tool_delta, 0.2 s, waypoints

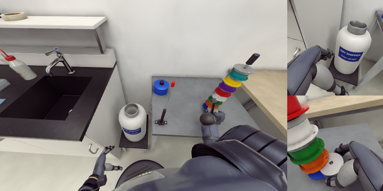R 478 581 354, 20 67 71, 96 -1 -27, 60, tips 15 9 125, 23 84 125, 6 84 125, -10 43 56, -22 42 51. L -151 625 90, 55 77 33, 52 0 -85, 96, tips 15 12 123, 21 -106 124, 4 -106 125, -13 -107 122, -28 -104 102. Base. Head -21 49. Camera 1057, 0 75 66, 100 0 0

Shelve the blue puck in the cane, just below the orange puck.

R512500512500500500486t501524497i499488499m501488497r500500500l501500500 L500500499500500500500 B500500500
